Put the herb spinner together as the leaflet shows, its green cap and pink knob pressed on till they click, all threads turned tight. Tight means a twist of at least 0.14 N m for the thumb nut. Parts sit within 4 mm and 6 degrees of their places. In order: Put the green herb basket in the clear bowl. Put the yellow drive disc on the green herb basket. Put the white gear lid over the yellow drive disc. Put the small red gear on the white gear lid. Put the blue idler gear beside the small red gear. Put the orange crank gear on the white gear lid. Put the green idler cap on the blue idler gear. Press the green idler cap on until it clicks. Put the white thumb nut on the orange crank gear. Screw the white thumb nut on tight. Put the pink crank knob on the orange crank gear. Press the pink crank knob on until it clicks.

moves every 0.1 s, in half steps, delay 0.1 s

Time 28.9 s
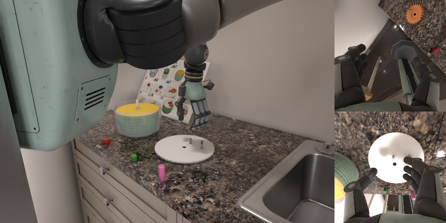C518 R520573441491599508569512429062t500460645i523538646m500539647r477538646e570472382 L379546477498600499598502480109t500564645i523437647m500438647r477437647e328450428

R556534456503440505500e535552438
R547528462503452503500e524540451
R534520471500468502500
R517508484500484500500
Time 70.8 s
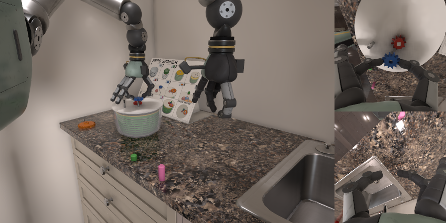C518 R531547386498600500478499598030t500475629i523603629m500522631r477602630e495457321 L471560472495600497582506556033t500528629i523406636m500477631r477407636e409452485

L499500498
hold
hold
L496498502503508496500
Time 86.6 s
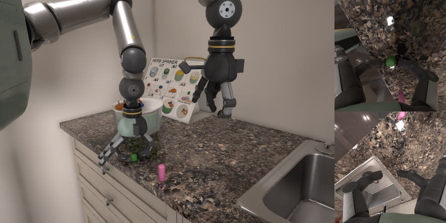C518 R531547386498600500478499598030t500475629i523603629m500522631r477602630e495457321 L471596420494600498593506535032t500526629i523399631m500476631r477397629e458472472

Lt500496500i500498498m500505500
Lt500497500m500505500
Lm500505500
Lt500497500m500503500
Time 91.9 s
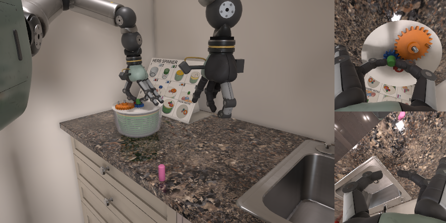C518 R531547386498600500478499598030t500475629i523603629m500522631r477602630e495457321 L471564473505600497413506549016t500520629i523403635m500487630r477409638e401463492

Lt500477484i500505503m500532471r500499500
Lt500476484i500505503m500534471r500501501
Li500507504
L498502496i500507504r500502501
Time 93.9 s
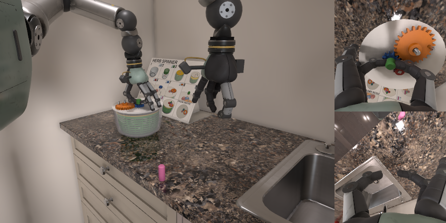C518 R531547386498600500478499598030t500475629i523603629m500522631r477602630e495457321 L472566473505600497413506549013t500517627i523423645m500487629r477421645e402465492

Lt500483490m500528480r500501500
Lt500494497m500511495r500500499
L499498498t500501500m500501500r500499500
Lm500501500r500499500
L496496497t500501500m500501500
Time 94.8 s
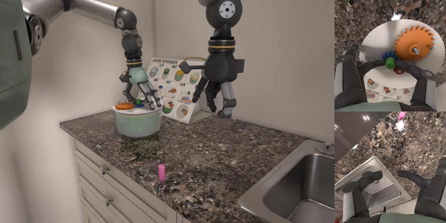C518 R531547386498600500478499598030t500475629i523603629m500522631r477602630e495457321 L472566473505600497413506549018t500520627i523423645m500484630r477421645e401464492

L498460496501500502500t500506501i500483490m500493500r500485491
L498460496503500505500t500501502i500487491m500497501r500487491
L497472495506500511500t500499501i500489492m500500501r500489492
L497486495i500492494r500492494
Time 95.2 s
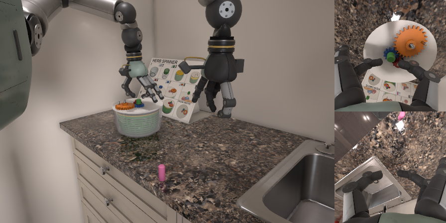C518 R531547386498600500478499598030t500475629i523603629m500522631r477602630e495457321 L471559473503600498413504549032t500526628i523406636m500476630r477406636e401460490

Li500494495
Lr500498498
hold
Lr500498498
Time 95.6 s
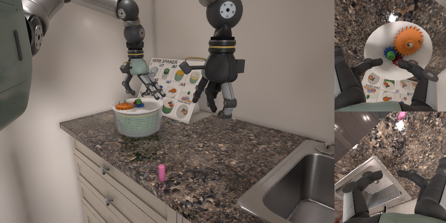C518 R531548386498600500478499598030t500475629i523603629m500522631r477602630e495457321 L471558472500600500413500549031t500525629i523399630m500477631r477399631e404457489

Lr500497497
Lt500499500m500502500r500498498
L499500498t500495500m500505500
L500504500m500505500
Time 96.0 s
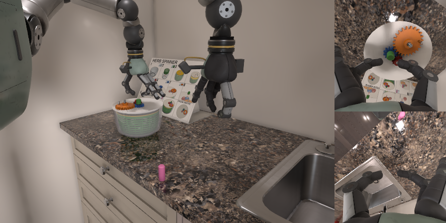C518 R531547386498600500478499598030t500475629i523603629m500522631r477602630e495457321 L471557472500600500413500549030t500525629i523398629m500477631r477400631e404457489

Lm500505500
Lt500497500m500505500
Lt500497500m500505500
Lt500497500m500505500
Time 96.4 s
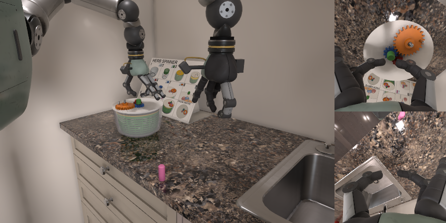C518 R531547386498600500478499598030t500475629i523603629m500522631r477602630e495457321 L472558473500600500413500549020t500520629i523398629m500483631r477400632e404457489

Lt500496500m500505500
Lt500496500m500505500
L497502499t500496500m500505500
L497506499t500496500m500505500
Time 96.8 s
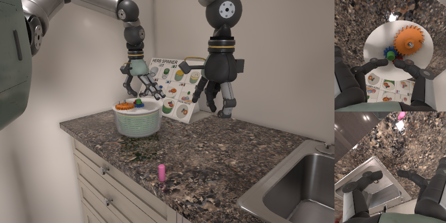C518 R531547386498600500478499598030t500475629i523603629m500522631r477602630e495457321 L472558473500600500413500549010t500517629i523398629m500489631r477400632e404457489

L498508496t500495500m500505500
L498506496t500495500m500504500
Lt500495500
Lt500495499
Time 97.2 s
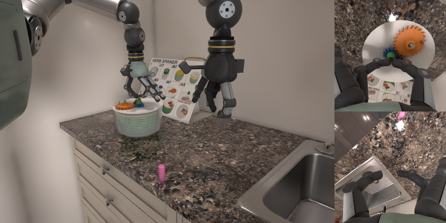C518 R531547386498600500478499598030t500475629i523603629m500522631r477602630e495457321 L472560473500600500413500549000t500512630i523398629m500495631r477400632e405458489

Lt500495499
Lt500498498i500502502m500504498r500498498
L499500498i500504503r500501500
L499504498t500499498i500505504m500505497r500502501
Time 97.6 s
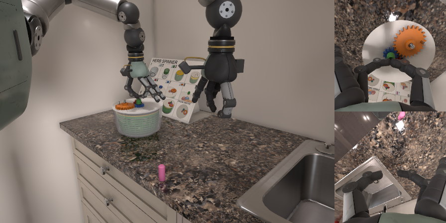C518 R531547386498600500478499598030t500475629i523603629m500522631r477602630e495457321 L472560473500600500413500549000t500509630i523399630m500495631r477401632e405458489

L498508496i500505504r500501501
L496512497i500504503r500499499
L496514497t500496498i500504503m500506497
L496518497501500502500t500492496i500504503m500513493r500500499
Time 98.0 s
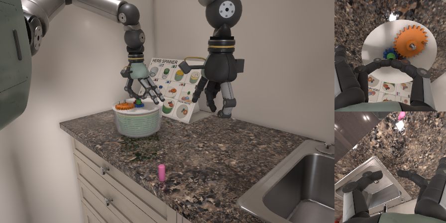C518 R531547386498600501478499598030t500475629i523603629m500522631r477602630e495457321 L472561473500600500413500549000t500510628i523404634m500496629r477404635e405459489

L497524499t500488494i500505504m500518488r500505503
L497526499i500507504r500507505
L497528499i500507504r500507504
L497530499i500507504m500517490r500507504
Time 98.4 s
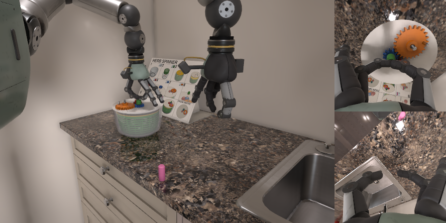C518 R530547385498600501478499598030t500475629i523603629m500522631r477602630e495457321 L472562473500600501413499549000t500508626i523411639m500497627r477409638e407459489

L497530499i500506503m500517491r500507504
L497532499i500506503r500506503
Li500505503r500506503
L496532500i500504502r500506503
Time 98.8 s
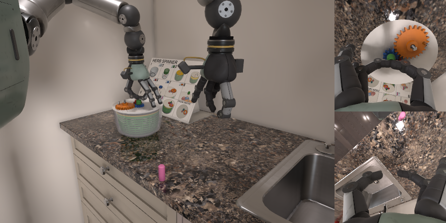C518 R530547385498600501478499598030t500475629i523603629m500522631r477602630e495458321 L472562473500600501413499549000t500509625i523418643m500497626r477417642e407459489

Lt500489497i500503502
hold
hold
L498498501t500491498i500499499m500514494r500498499
L497492499496500502500t500499501i500489494m500503499r500489494
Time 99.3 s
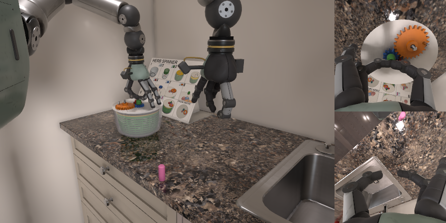C518 R530547385498600501478499598030t500475629i523603629m500522631r477602630e495458321 L472562473500600501413499549000t500509625i523422645m500497626r477422645e407459489

L496484497497500499500t500508502i500483490m500490501r500482489
L494470494t500511502i500483489m500485502r500483489
L494474494i500487491r500487491
L495488496500500500500i500491493
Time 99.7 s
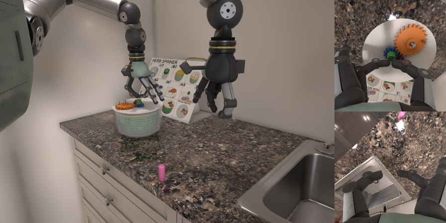C518 R531548386498600500478499598030t500475629i523603629m500522631r477602630e495457321 L472559473500600499413500549007t500514628i523407637m500490629r477407636e405458489

Li500494495r500495496
Lr500496497
hold
hold
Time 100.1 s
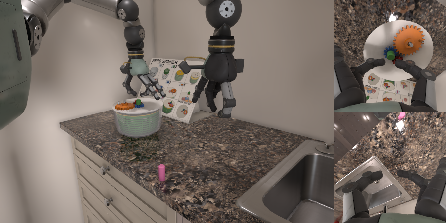C518 R531547386498600500478499598030t500475629i523603629m500522631r477602630e495457321 L472558473500600499413500549020t500519629i523398629m500482631r477398630e404458489

hold
L495498496
hold
hold
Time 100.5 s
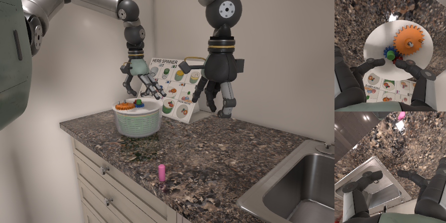C518 R531547386498600500478499598030t500475629i523603629m500522631r477602630e495457321 L472558473500600499413500549021t500520629i523397629m500482631r477397629e404458489

hold
L500496525500502500500t500503500m500497500
L505492554500504500500t500507500m500493500
L509488579500508500500t500510500m500490500
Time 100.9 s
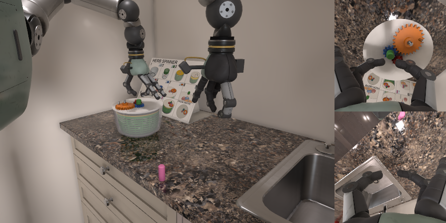C518 R531547386498600500478499598030t500475629i523603629m500522631r477602630e495457321 L472558475500600499413500549021t500520629i523397629m500481631r477397629e404458489

L512486596500512500500t500509500
L513486607502514499500
L513486607503516501500
L513488611503518501500
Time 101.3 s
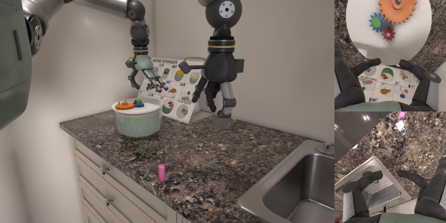C518 R531547386498600500478499598030t500475629i523603629m500522631r477602630e495457321 L475556495500600499417501556040t500529629i523397629m500472631r477397629e405457489

L514494609502520499500
L512518601502524499500
L510546588502526499500
L505578563502524499500
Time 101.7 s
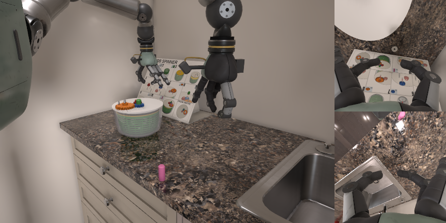C518 R531547386498600501478499598030t500475629i523603629m500522631r477602630e495457321 L478556519499600499427500568042t500531629i523397629m500471631r477397629e414457487

L503600535502520499500
L499604510502514499500
L497596499504512498500
L497570495504508498500
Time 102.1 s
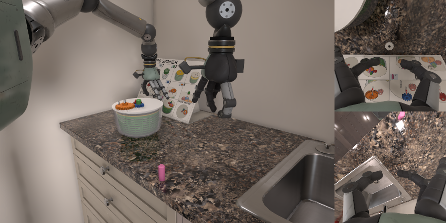C518 R531547386498600500478499598030t500475629i523603629m500522631r477602630e495457320 L479576529499600499438500579042t500531629i523397629m500471631r477397629e424467490

L497546495502504499500
L498522496
hold
hold
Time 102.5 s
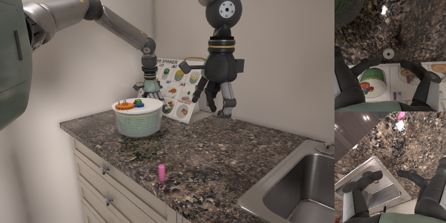C518 R531547386498600501478499598030t500475629i523603629m500522631r477602630e495457320 L479588529499600500441499581042t500531629i523397629m500471631r477397629e426473491

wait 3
L498496496
hold
hold
L501516493
L501534490
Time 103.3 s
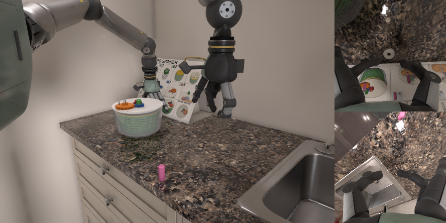C518 R531547386498600500478499598030t500475629i523603629m500522631r477602630e495457320 L479588529499600500441499581042t500531629i523397629m500471631r477397629e426473491

L501540493
L500534496
L498520496
hold
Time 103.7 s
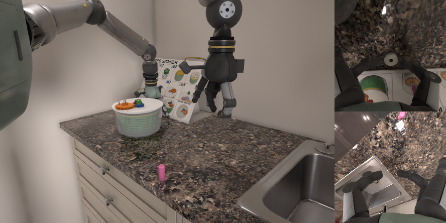C518 R531547386498600500478499598030t500475629i523603629m500522631r477602630e495457320 L480596528499600500441499581042t500531629i523397629m500471631r477397629e429477491

hold
hold
Lt500496500m500502500
Lt500493500m500505500
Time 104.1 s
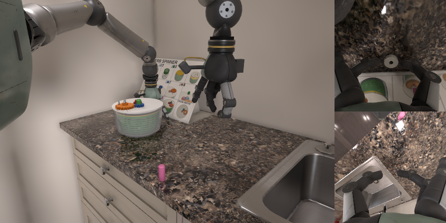C518 R531547386498600500478499598030t500475629i523603629m500522631r477602630e496457320 L480597528499600500441499581042t500531629i523397629m500471631r477397629e429478491

hold
Lm500505500
Lm500505500
Lt500498500m500504500
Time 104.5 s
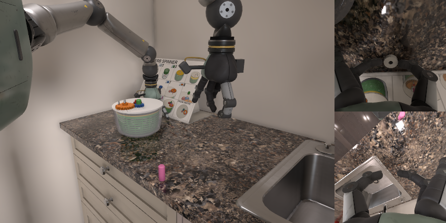C518 R531547386498600500478499598030t500475629i523603629m500522631r477602630e495457320 L480597528499600500441499581032t500525629i523397629m500476631r477397629e429478491

Lt500498500m500503500
Lt500499500m500501500
Lt500500499i500503502m500503498r500502502
Li500506505r500504503
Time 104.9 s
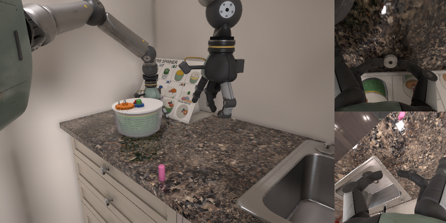C518 R531547386498600500478499598030t500475629i523603629m500522631r477602630e495457320 L480597528499600500441499581027t500524629i523397629m500479631r477397629e429478491

Lt500499499m500504499r500505504
Li500504504r500504503
L498492496i500505504r500506505
L496466497t500497499i500505504r500506505
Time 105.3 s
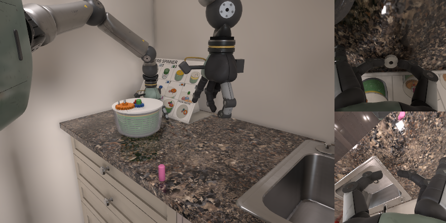C518 R531547386498600500478499598030t500475629i523603629m500522631r477602630e495457320 L480597528499600500441499581026t500525629i523403634m500481630r477402633e429478491

L496434497i500502502
L498402496499500498500i500502501r500501501
L498380496
L497370495i500501500m500503499r500498498
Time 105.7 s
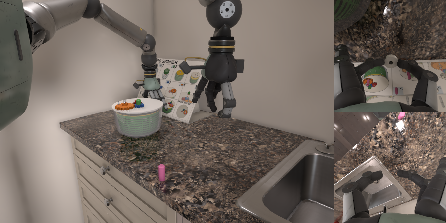C518 R531547386498600500478499598030t500475629i523603629m500522631r477602630e496457320 L480581528500600500441500581026t500524629i523407637m500481630r477406637e424471491

L494370494i500502501r500498498
L484374488
L469382481
L438416461e436452483
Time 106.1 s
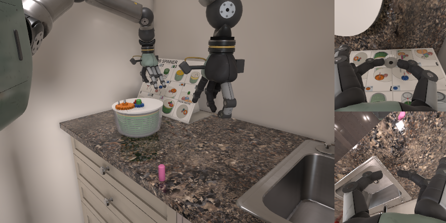C518 R531548386498600500478499598030t500475629i523603629m500522631r477602630e495457320 L478554526501600500441500581026t500524629i523409638m500481630r477408638e417457487

L411448446e409460484
L398480440e398478490
L402504442
L434526459
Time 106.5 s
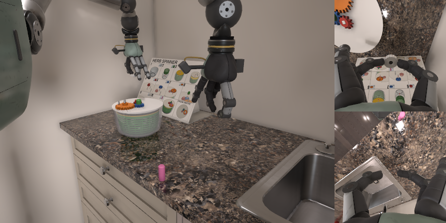C518 R531547386498600500478499598030t500475629i523603629m500522631r477602630e495457321 L460545516501600500441500581026t500524629i523409638m500481630r477409638e397449484

L470536478
L492528490
hold
hold
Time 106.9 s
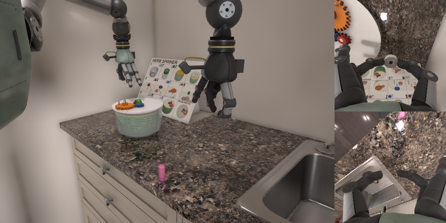C518 R531548386498600500478499598030t500475629i523603629m500522631r477602630e496457321 L453551512500600500441500581026t500524629i523409638m500481630r477409638e388451484

hold
hold
hold
B500498496
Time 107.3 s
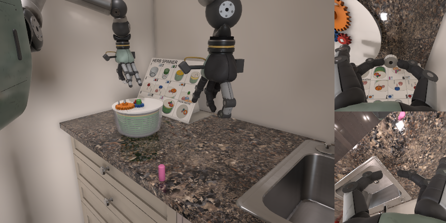C518 R531547386498600501478499598030t500475629i523603629m500522631r477602630e496457321 L453551512500600500441500581026t500524629i523409638m500481630r477409638e388451484

B500491483
B499482465
B498475451
B498472445
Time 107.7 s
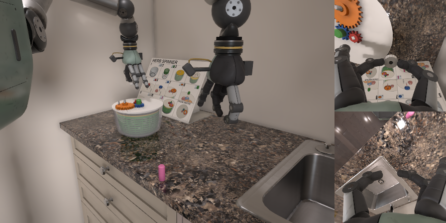C518 R533548373498600500485500599030t500475629i523603629m500522631r477602630e494457312 L465552503500600499447501585026t500524629i523409638m500481630r477409638e395451481

B499474448
L494500502 B499480460
B499490479
hold
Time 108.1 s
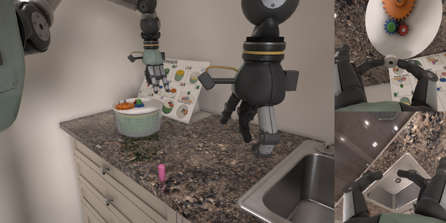C518 R537548340498600502499498600030t500475629i523603629m500522631r477602630e489457286 L487550479500600501459499591026t500524629i523409638m500481630r477409638e416451468

hold
hold
hold
hold
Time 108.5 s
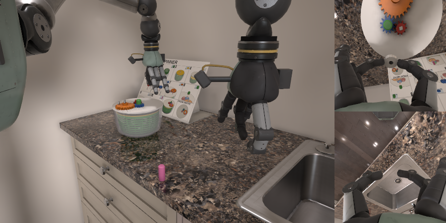C518 R536547344498600500499500600030t500475629i523603629m500522631r477602630e488457286 L486552483500600499459501591026t500524629i523409638m500481630r477409638e416452468

hold
hold
hold
hold
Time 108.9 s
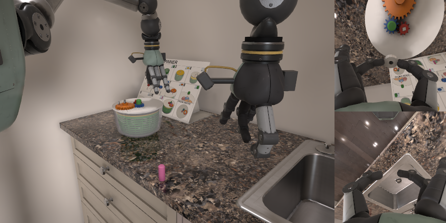C518 R536547341498600501499499600030t500475629i523603629m500522631r477602630e488457285 L486551480500600500459500591026t500524629i523409638m500481630r477409638e417451468

L483498493500486500500
L468496485500468500500
L459496483502454499500
L454496484503444500500
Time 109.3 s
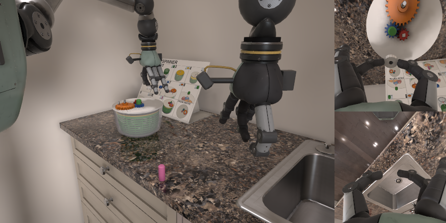C518 R536548342498600501499499600030t500475629i523603629m500522631r477602630e488457285 L482551480500600500445500584026t500524629i523409638m500481630r477409638e413452468

L457498484501438502500
L461500486498438501500
L464500486498436501500
L464498486501436502500
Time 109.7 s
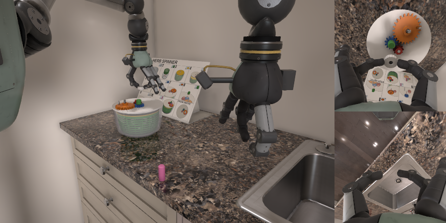C518 R536547342498600501499499600030t500475629i523603629m500522631r477602630e488457285 L474551477499600500414499551026t500524629i523409638m500481630r477409638e405453469

L464498486501436502500
L464498486500436500500
L464498486500436500500
L464498486498438501500
